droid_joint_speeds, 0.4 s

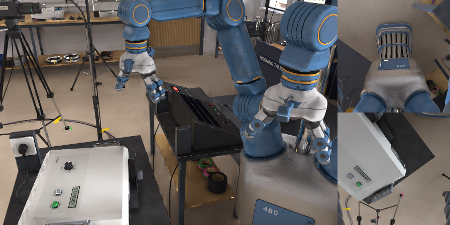R joints 27 -1 1 84 -18 88 -116, 331 -449 1315, 0 0 -100, 0 100 0, 115, tips 0 -72 116, 15 70 117, -15 70 117. L joints -39 32 -5 63 -14 97 124, 447 -13 1345, 0 0 -100, 0 -100 0, 115, tips 0 72 116, 15 -71 117, -15 -71 117. Torso joints 266. Camera 992 40 1658, -77 -45 -46, -50 86 0

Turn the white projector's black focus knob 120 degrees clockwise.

[0.15, 0.15, -0.16, -0.10, 0.09, -0.20, -0.32, 0.21, 0.000, 0.036, 0.000, 0.000, -0.040, -0.001, 0.000, -0.039, -0.001, 0.00, 0.00, 0.00, -0.01, 0.00, 0.00, 0.00, 0.00, 0.000, 0.000, 0.000, 0.000, 0.000, 0.000, 0.000, 0.000, 0.000, 0.000]
